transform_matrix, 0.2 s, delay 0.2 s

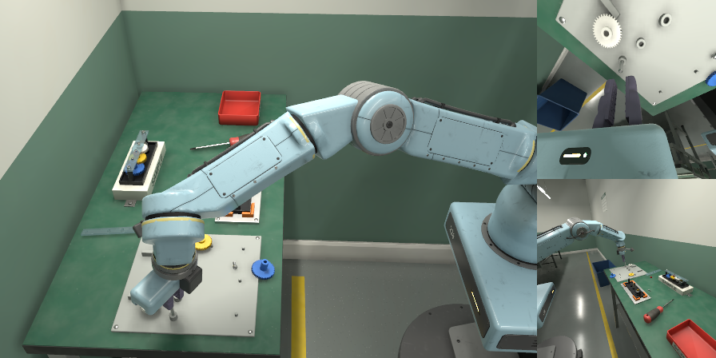R 730 211 70, 12 -7 -99, -52 -86 0, 14. Base. Camera 555 698 741, 3 -76 -65, -100 -4 0
matrix: 0.848 -0.517 0.116 0.730 -0.512 -0.856 -0.071 0.211 0.135 0.001 -0.991 0.070; gripper: 0.014
base: 0.000 0.000 0.000

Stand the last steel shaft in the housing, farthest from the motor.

matrix: 0.857 -0.500 0.122 0.732 -0.496 -0.866 -0.065 0.212 0.138 -0.005 -0.990 0.068
